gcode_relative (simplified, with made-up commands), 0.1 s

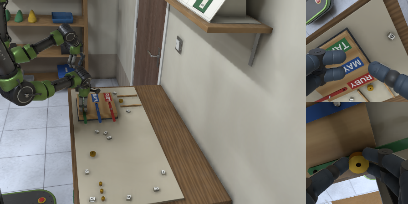R 432 130 77, -2 -1 -100, -23 -97 2, 17, tips 0 -17 144, 12 16 145, -12 19 146. L 413 365 216, 3 -1 -100, 61 79 0, 26, tips 0 22 129, 12 -21 131, -12 -21 131. Base. Camera 343 -1264 957, 28 82 -51, 96 -27 10

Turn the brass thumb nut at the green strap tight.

T1 G91 G1 X-0.4 Y0.4 Z0.0 A0.4 B-0.3 C-2.6 S2.5
T2 G91 G1 X0.0 Y0.0 Z0.0 A0.0 B0.0 C0.0 S26.4
